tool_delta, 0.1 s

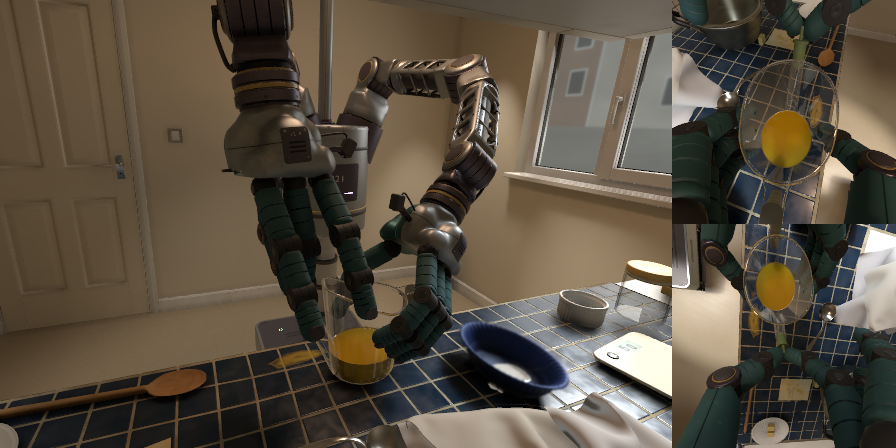R -53 216 457, 14 99 -8, 48 -14 -86, 0, tips 0 -14 231, 37 127 231, 0 12 234, -37 140 226. L 66 319 520, -55 70 -45, -64 0 77, 106, tips 0 73 232, 37 -58 234, 0 -61 235, -37 -56 234. Camera 401, 1 28 96, 100 -3 0

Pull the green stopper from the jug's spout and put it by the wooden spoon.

R494503484500500500500t500525487i500497501m500461477r500499501 L499499500500500500485t500470497i500516498m500518498r500515498
